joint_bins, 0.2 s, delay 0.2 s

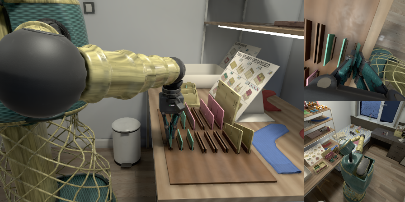R joints 104 79 64 136 82 79 -25, 491 -350 63, 0 0 -100, -99 13 0, 3. Torso joints 604. Base. Camera 299 -1028 460, 17 91 -37, 98 -18 1

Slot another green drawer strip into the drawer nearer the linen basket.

123 106 137 125 134 128 149 0 130 128 128 128
